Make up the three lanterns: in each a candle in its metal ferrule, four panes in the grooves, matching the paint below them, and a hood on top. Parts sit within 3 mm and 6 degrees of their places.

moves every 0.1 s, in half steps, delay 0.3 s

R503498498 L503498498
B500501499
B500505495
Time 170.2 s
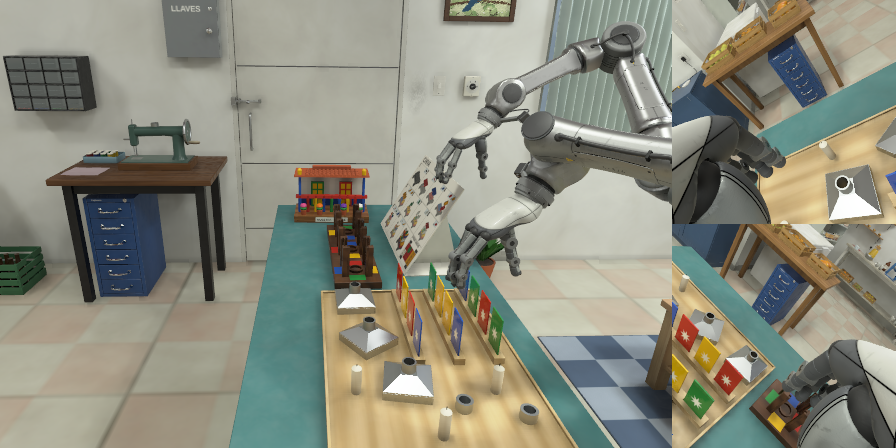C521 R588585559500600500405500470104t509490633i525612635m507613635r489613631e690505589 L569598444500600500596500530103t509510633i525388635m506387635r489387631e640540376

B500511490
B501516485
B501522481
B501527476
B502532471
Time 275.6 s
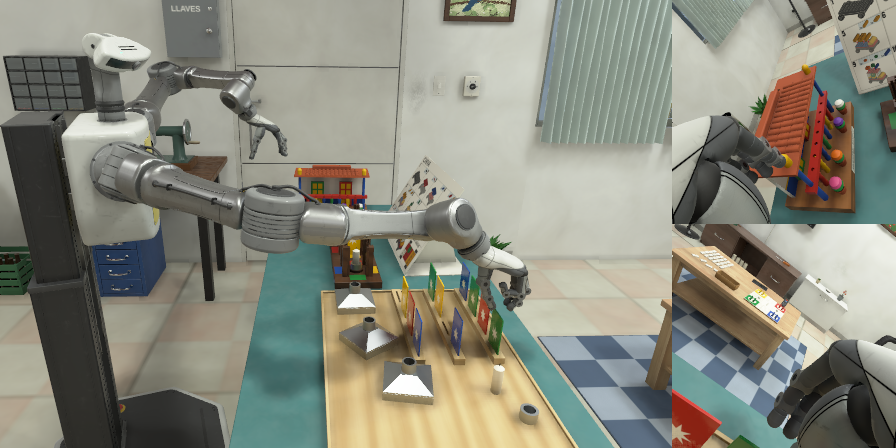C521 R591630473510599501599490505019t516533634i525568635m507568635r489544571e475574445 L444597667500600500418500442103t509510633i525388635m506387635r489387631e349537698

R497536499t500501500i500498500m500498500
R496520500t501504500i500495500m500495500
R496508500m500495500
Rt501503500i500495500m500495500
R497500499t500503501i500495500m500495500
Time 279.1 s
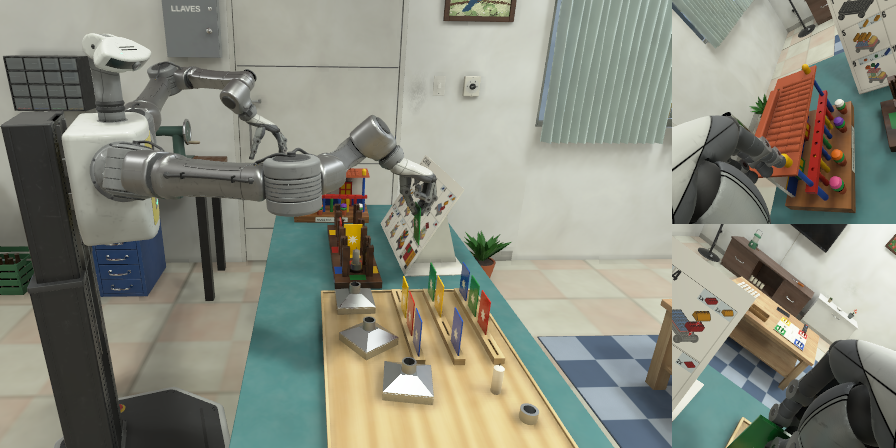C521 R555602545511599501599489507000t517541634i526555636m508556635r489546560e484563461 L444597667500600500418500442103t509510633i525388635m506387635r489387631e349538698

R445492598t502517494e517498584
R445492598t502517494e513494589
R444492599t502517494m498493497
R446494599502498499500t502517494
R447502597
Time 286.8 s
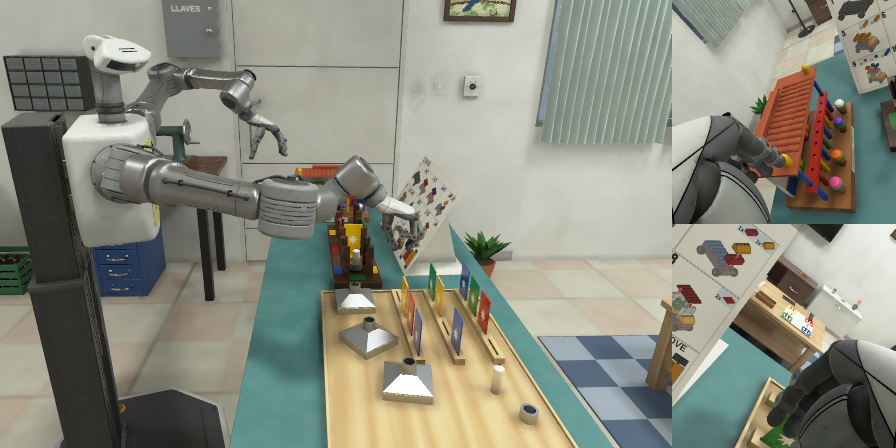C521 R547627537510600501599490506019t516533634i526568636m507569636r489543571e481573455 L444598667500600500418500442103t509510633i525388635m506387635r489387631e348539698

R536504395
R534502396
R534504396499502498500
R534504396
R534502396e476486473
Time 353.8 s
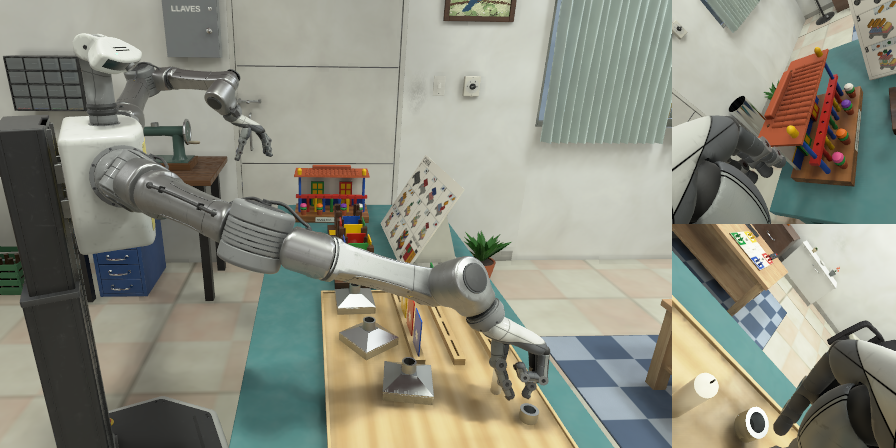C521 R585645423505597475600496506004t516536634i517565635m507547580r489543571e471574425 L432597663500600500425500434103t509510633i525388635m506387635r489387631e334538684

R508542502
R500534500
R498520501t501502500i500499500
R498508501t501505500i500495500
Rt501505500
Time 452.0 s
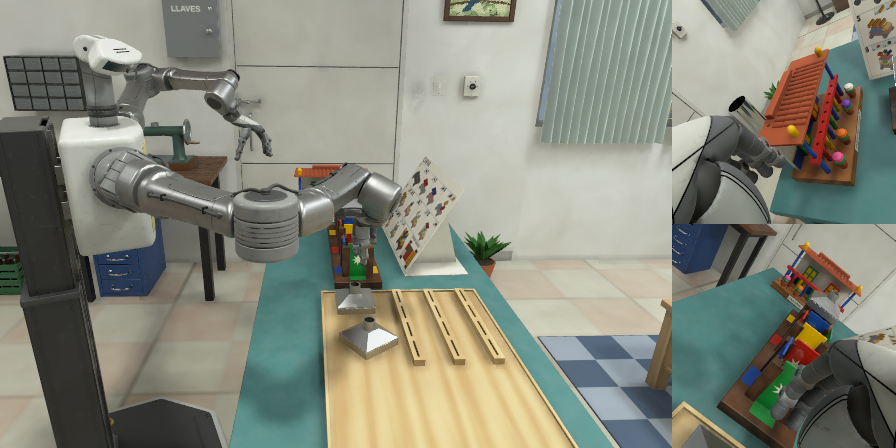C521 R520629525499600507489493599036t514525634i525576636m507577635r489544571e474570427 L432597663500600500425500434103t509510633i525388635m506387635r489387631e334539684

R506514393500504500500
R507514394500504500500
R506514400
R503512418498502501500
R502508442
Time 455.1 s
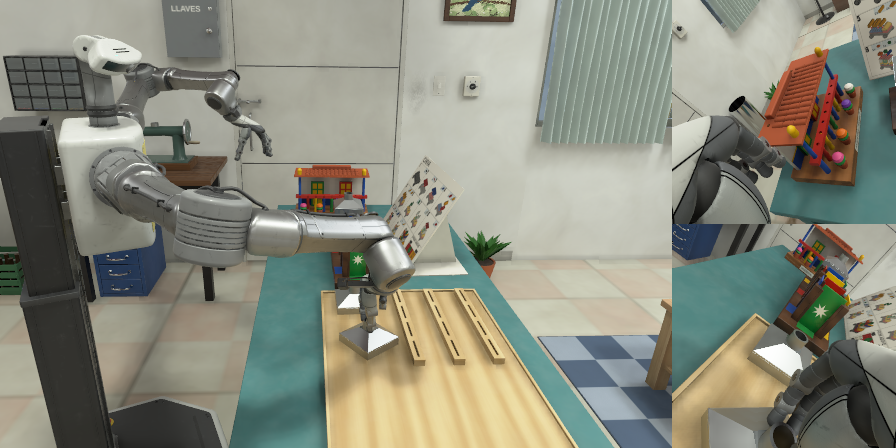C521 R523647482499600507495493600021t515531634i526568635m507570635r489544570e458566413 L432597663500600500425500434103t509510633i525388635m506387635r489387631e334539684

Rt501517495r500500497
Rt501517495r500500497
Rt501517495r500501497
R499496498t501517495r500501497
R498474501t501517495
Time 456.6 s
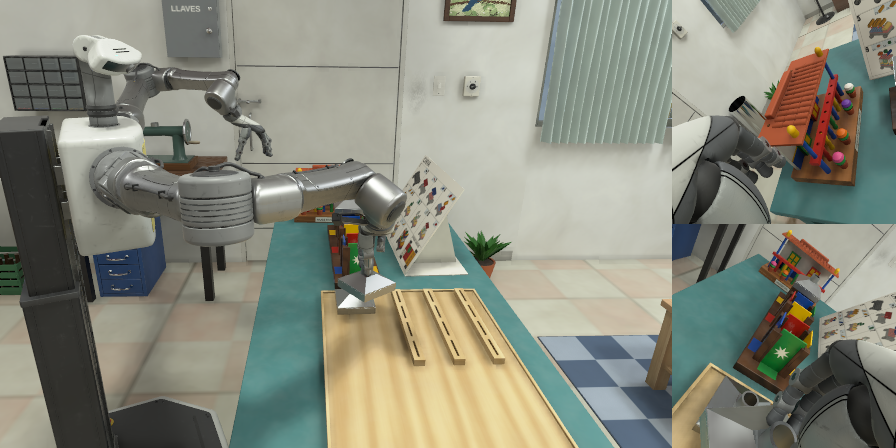C521 R521622503500600506503494600020t516532634i526567635m507569635r489546560e460559415 L432597663500600500425500434103t509510633i525388635m506387635r489387631e334539684

R489476615502518499500t502518494
R489476615502520499500t502518494
R489476615502520499500t502518494
R489476615502520499500t502517495
R488478613502520499500t502517495e554522587
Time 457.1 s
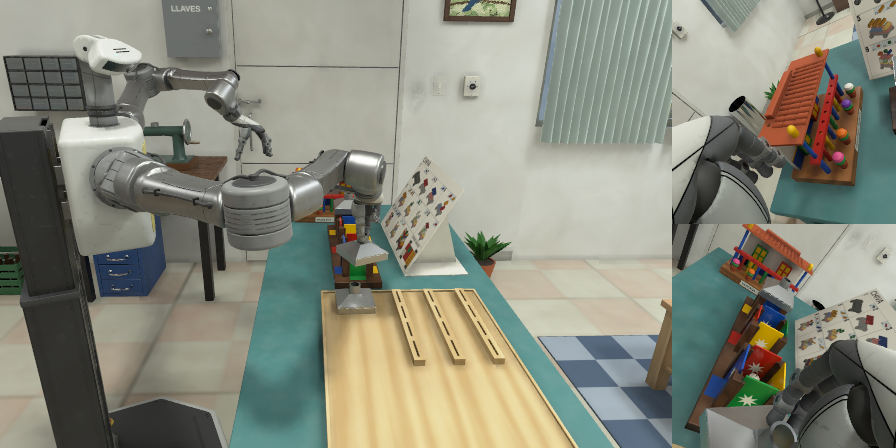C521 R520615532501600506519494598020t516532634i526567635m507569635r489546560e472564426 L432597663500600500425500434103t509510633i525388635m506387635r489387631e334539684

R488478613502520499500t502518495
R489476615502518499500t502518495
R491478614502518499500t502518494
R491478614502518499500t502518494
R491484614501516497500
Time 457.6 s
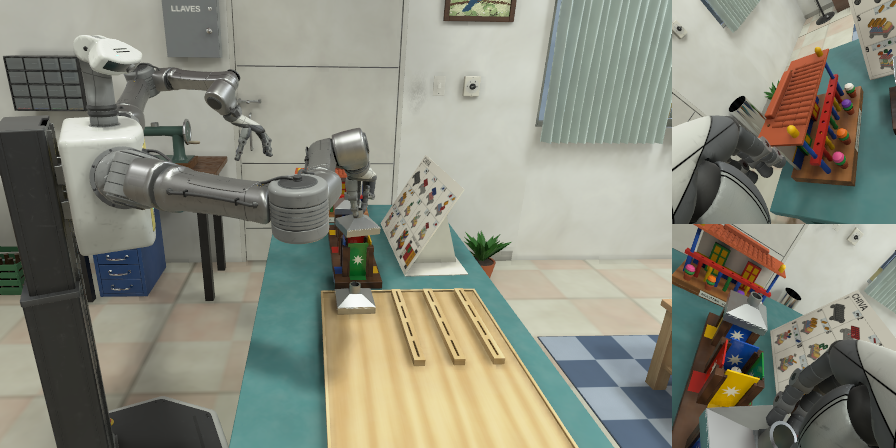C521 R518610559502600506535494594020t516532634i526567635m507569635r489546560e487570447 L432597663500600500425500434103t509510633i525388635m506387635r489387631e334538684

R490494612501514497500
R490520601502512499500e512518606
R492546582500508500500
R496556547
R499552517
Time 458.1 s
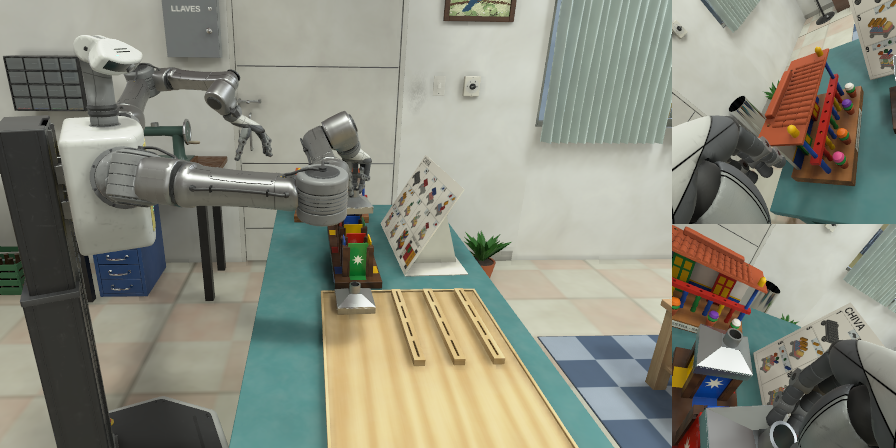C521 R516605593503600506549493587020t516532634i526567635m507569635r489546560e495573477 L432597663500600500425500434103t509510633i525388635m506387635r489387631e334538684

R500534500
R500512496502500499500
R500500496
hold
hold
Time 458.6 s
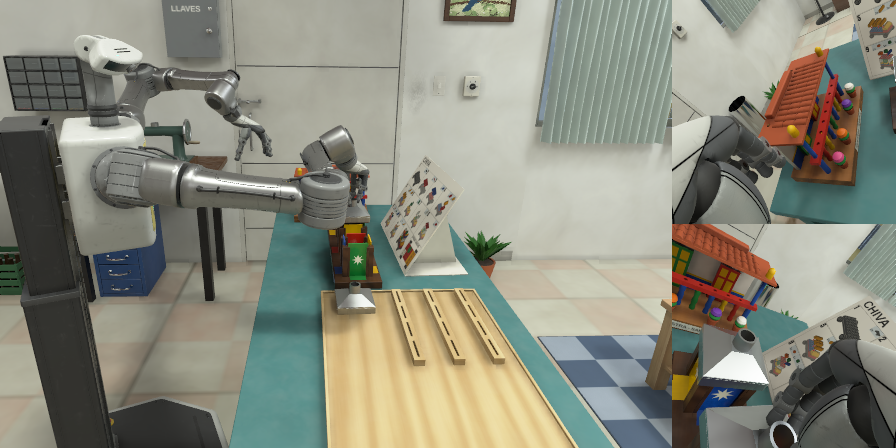C521 R516617602503600506551493586020t516532634i526567635m507569635r489546560e496580488 L432597663500600500425500434103t509510633i525388635m506387635r489387631e334538684

hold
R500498496
R501498494
hold
hold
R498498497
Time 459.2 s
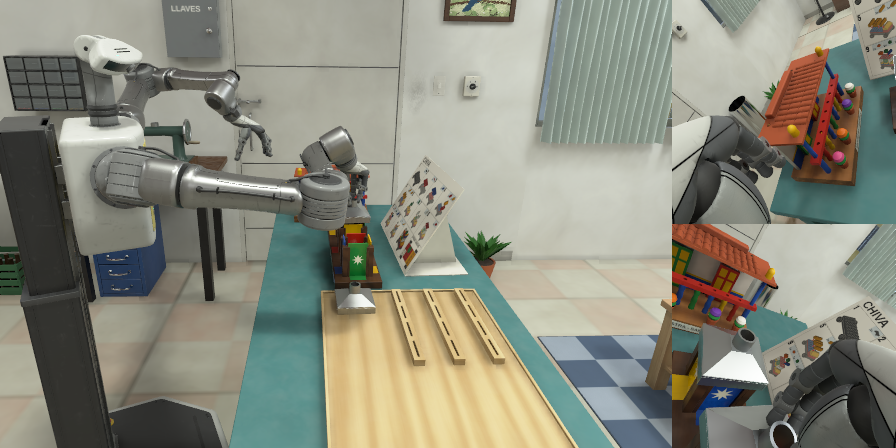C521 R516617602503600506551493586020t516532634i526567635m507569635r489546560e496580488 L432597663500600500425500434103t509510633i525388635m506387635r489387631e333538684

hold
R498498497500502500500
R499500498500506500500
R499502498499508498500
R497504499499508498500
R497506499499506498500
R498510497500506500500
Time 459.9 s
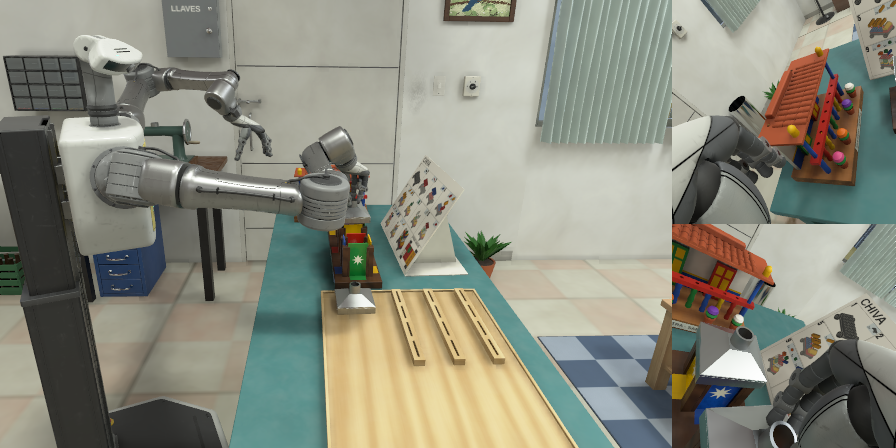C521 R516617602503600506553493584020t516532634i526567635m507569635r489546560e496580488 L432597663500600500425500434103t509510633i525388635m506387635r489387631e333538684

R498514497500504500500
R498518497
R499518498
R501514497
R498508497
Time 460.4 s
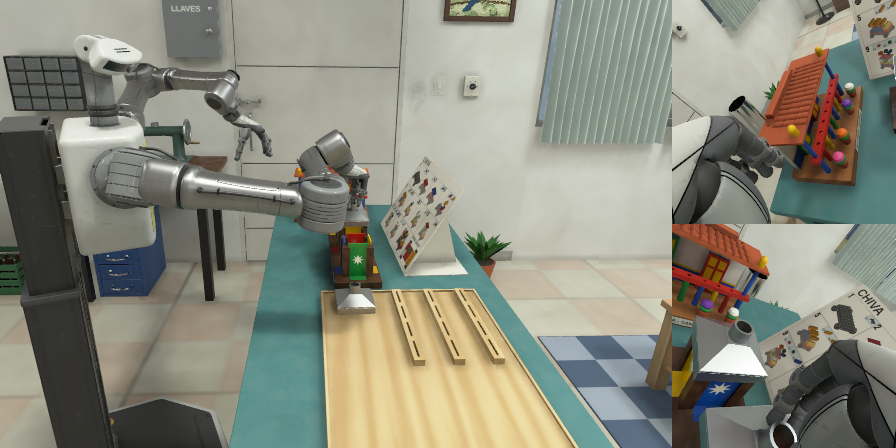C521 R516620602504600505557493582020t516532634i526567635m507569635r489546560e496582489 L432597663500600500425500434103t509510633i525388635m506387635r489387631e334538684

R498502497
hold
hold
Rt502509498i499495499m500495499
Rt500501500i500499500m500499500
Rt500499500i500501500m500501500
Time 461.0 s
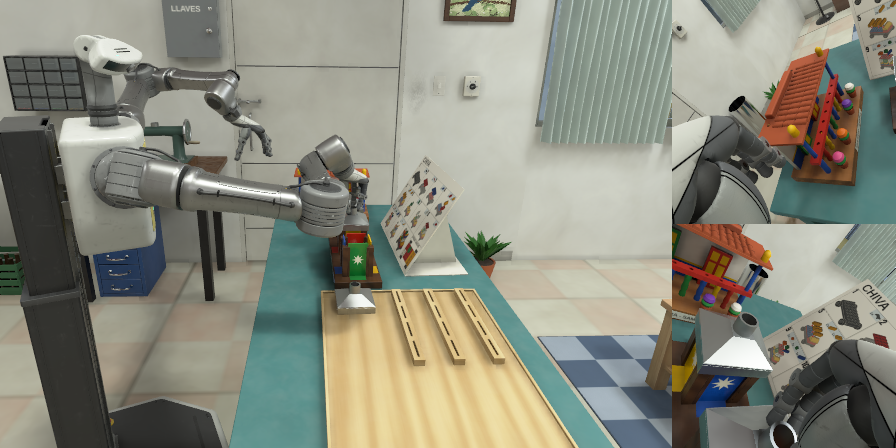C521 R516623602504600505557493582022t515531634i527568636m507570636r489546560e495585489 L432597663500600500425500434103t509510633i525388635m506387635r489387631e333538684

hold
Rt500500499i500501500m500501500
Rt500499500i500501500m500501500
Rt499496500i500506500m500505500r500500501
Rt499494500i499507500m500506500r500498505
Rt499496500i499505500m500504500r500497507
Rr500497507
Rr500499506
Rr500500504
hold
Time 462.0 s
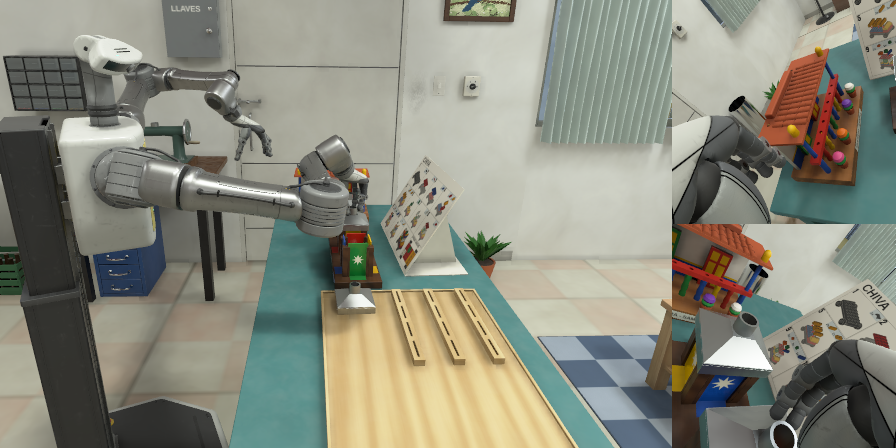C521 R516623602504600505557493582035t514525634i526576636m507577636r489544566e495585489 L432597663500600500425500434103t509510633i525388635m506387635r489387631e334539684

hold
R499478498r500500501
R499458491
R498452463
R499462430500498500500
R499490404500496500500e495484409
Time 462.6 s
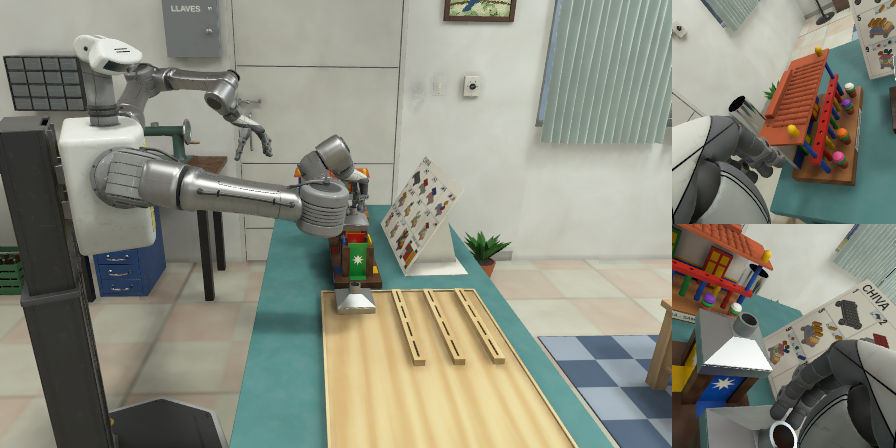C521 R516622602504600505557493582035t514525634i526576636m507577636r489543571e495584489 L432597663500600500425500434103t509510633i525388635m506387635r489387631e334539684

R499516390500494500500
R499528385499494503500
R499530385499494503500
R498530388500494500500
R497532386500492500500
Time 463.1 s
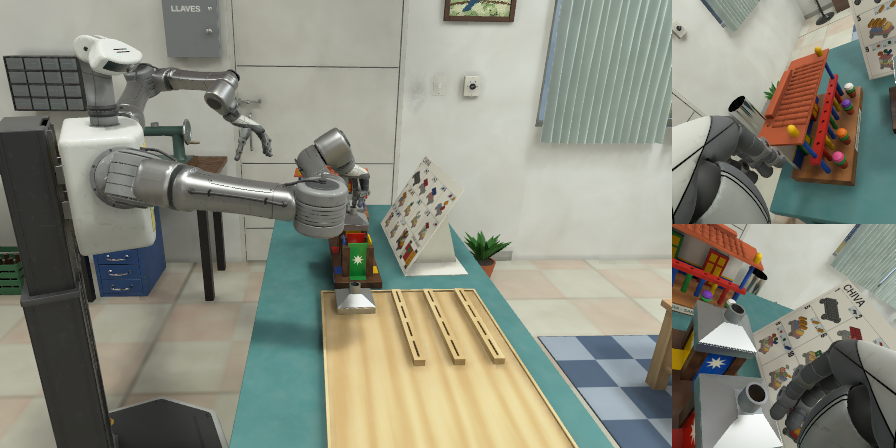C521 R516616584505600505555493583035t514525634i526576636m507577636r489543571e494579471 L432597663500600500425500434103t509510633i525388635m506387635r489387631e334539684

R497530386499492503500
R498530388499494503500
R498530388500494500500
R498530388500494500500
R499528390498494501500e441450424
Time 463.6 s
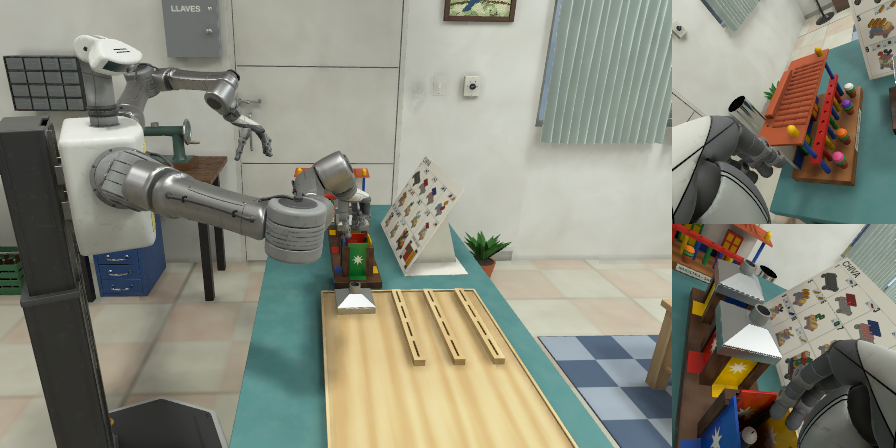C521 R515624555504600506550493586035t514525634i526576636m507577636r489543571e484578442 L432597663500600500425500434103t509510633i525388635m506387635r489387631e333539684

R498528395499496503500
R499530418
R498530447500498500500
R499518475
hold
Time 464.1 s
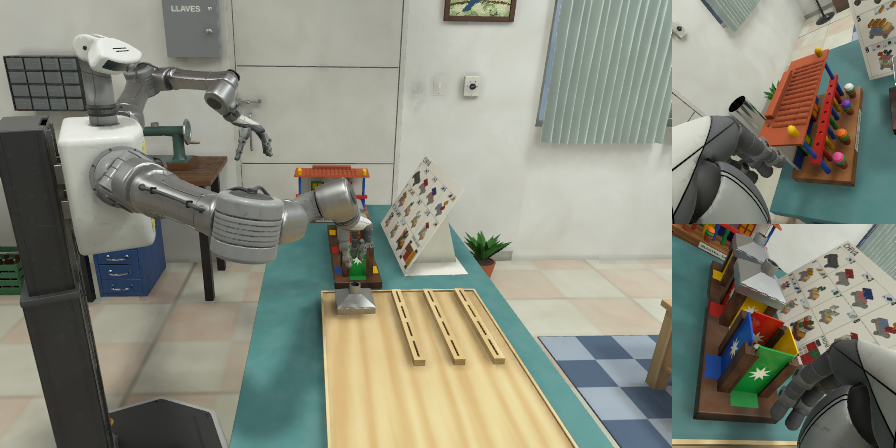C521 R515632526504600506546493589035t514525634i526576636m507577636r489543571e467567420 L432597663500600500425500434103t509510633i525388635m506387635r489387631e334538684

hold
hold
hold
hold
R497498502
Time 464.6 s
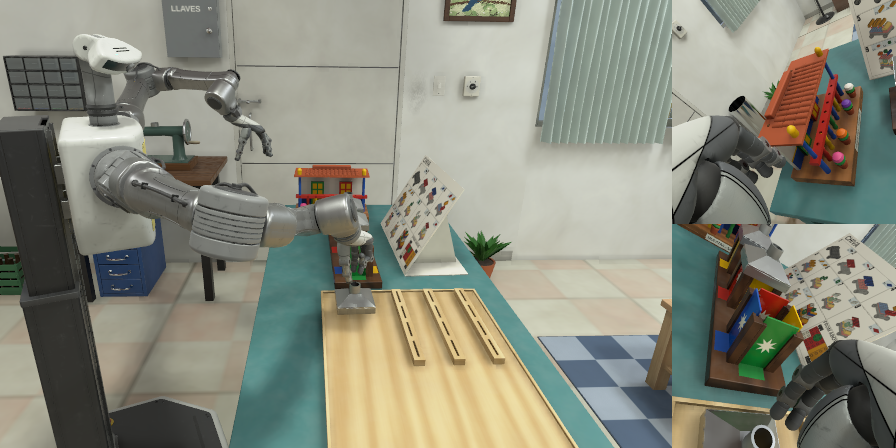C521 R514637519504600506545493589035t514525634i526576636m507577636r489543571e463565417 L432597663500600500425500434103t509510633i525388635m506387635r489387631e334538684

hold
R497498502
hold
hold
R505518511
R509538522
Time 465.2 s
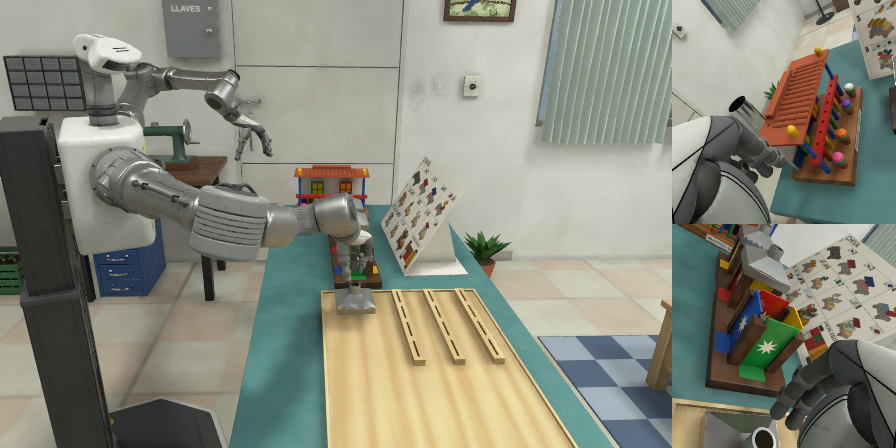C521 R514637519504600506545493589035t514525634i526576636m507577636r489543571e463566417 L432597663500600500425500434103t509510633i525388635m506387635r489387631e334538684

R507548519
R503540508t500502500i500498500m500498500
R498524501500500500500t501505500i500495500m500494500
R497510499i500495500
R497502499t501504500i500494500m500494500
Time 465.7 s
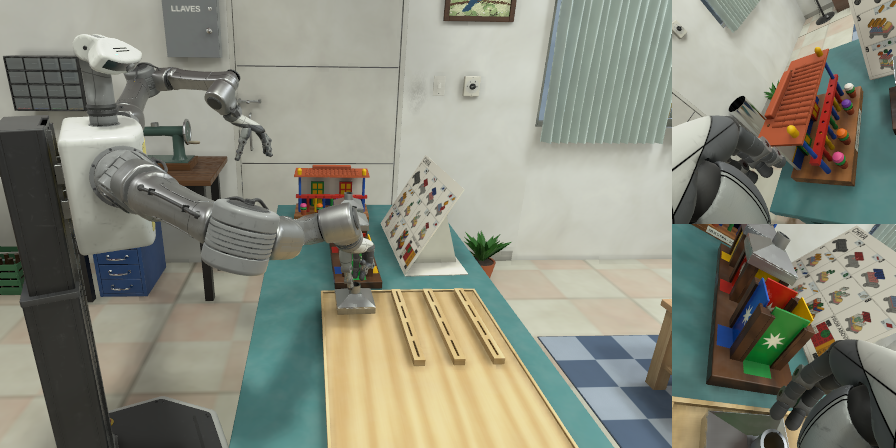C521 R516644523503600506545493589035t514525634i526576636m507576636r489543571e467572420 L432597663500600500425500434103t509510633i525388635m506387635r489387631e334538684

R499502498t501504500i500494500m500494500
R499502498t500501500i500494500m500499500
R497502499i500499500m500498499
R497504499t501508498i499497499m499495498r500500499
Rt501514496i499495498m499493497r500500497
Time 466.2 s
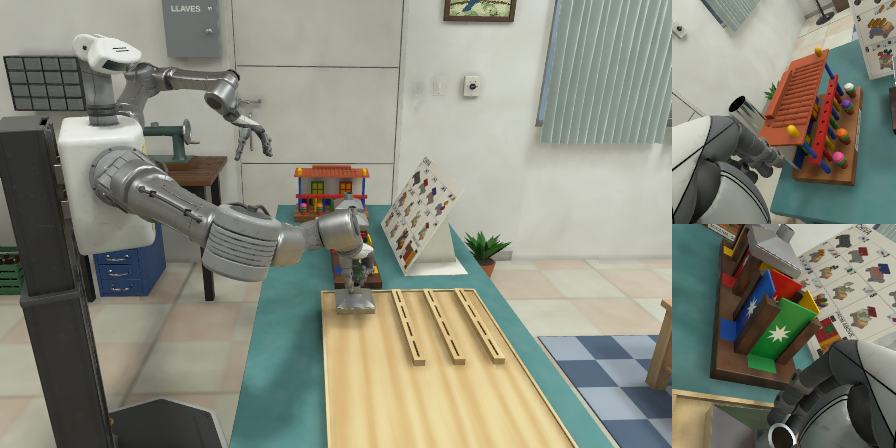C521 R516647523503600506545493589023t515530634i526568636m507569636r489543571e467575420 L432597663500600500425500434103t509510633i525388635m506387635r489387631e334538684

Rt501514496
Rt501514496i499494498m500493497r500500497
Rt501512497i499495498r500500497
Rt500511497r500500497
Rt500512497m500493498r500500497
Rt500512497i499496499r500501497
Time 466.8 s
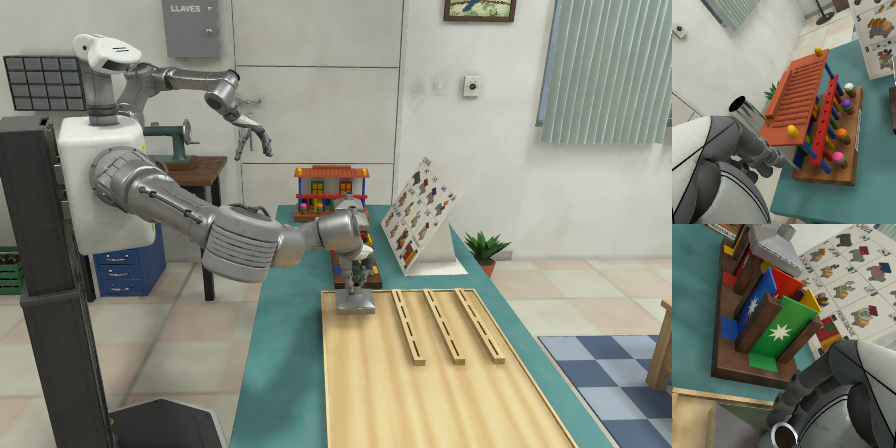C521 R516647523503600506545493589020t515531634i526566635m506569635r489543568e467575420 L432597663500600500425500434103t509510633i525388635m506387635r489387631e334538684

R497496499t500512497r500501497
R497474499t500512497r500501497
R498448501t500512497
R500416507t500513497i499495498r500501498
R499398517t500513497
